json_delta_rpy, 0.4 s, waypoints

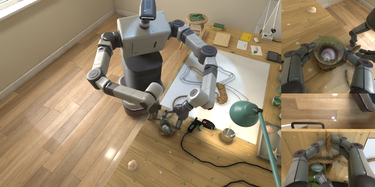R 717 -109 19, -1 0 -100, -75 66 0, 20, tips 0 -19 146, 12 18 146, -12 18 146. L 819 -63 62, 13 -72 -68, -99 -17 0, 66, tips 0 43 145, 12 -39 146, -12 -40 146. Camera 1262 -301 945, -62 14 -77, 26 96 -4

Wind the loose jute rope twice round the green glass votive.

{"right": {"position": {"x": 0.0, "y": 0.0, "z": -0.2}, "rotation": {"roll": 0.0, "pitch": 0.0, "yaw": -0.2}, "grip": 0.09, "thumb": {"thumb_x": 0.0, "thumb_y": 5.0, "thumb_z": 0.0}, "index": {"index_x": 0.0, "index_y": -5.0, "index_z": 0.0}, "middle": {"middle_x": 0.0, "middle_y": -4.0, "middle_z": 0.0}}, "left": {"position": {"x": -0.1, "y": 0.2, "z": 0.3}, "grip": 0.40, "thumb": {"thumb_x": 0.0, "thumb_y": -17.1, "thumb_z": -2.0}, "index": {"index_x": 0.0, "index_y": 12.5, "index_z": -1.9}, "middle": {"middle_x": 0.0, "middle_y": 13.5, "middle_z": -1.9}}}
